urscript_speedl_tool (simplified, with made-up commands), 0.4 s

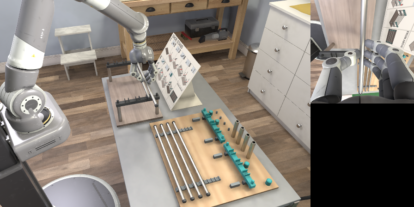R -62 676 1001, 8 100 2, 96 -8 26, 6, tips 0 -15 174, 30 14 178, 0 14 177, -30 14 177. Base. Camera 900, -1 64 76, 100 1 0

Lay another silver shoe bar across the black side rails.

speedl(in_tool([0.219, -0.091, 0.040, -0.09, -0.01, -0.01]), a=5)
rq_move(255)
set_thumb([0.000, 0.000, 0.000])
set_index([0.000, 0.000, 0.000])
set_middle([0.000, 0.000, 0.000])
set_ring([0.000, 0.000, 0.000])
set_base([0.000, 0.000, 0.000])
